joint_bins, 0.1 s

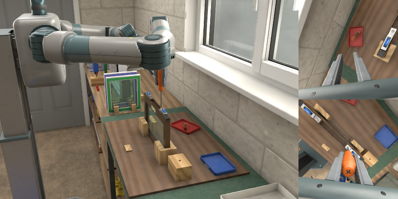R joints 90 43 -81 116 -88 97 39, 545 -194 378, 3 1 -100, 57 -82 1, 27. L joints 77 36 -77 127 -127 90 25, 610 102 354, 53 -14 -83, -76 -52 -40, 30. Torso joints 835. Base. Camera 122 -1388 782, 27 89 -36, 95 -30 -1

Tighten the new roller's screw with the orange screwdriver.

127 128 130 128 129 128 85 0 128 128 128 128 128 128 128 60 128 128 128 128
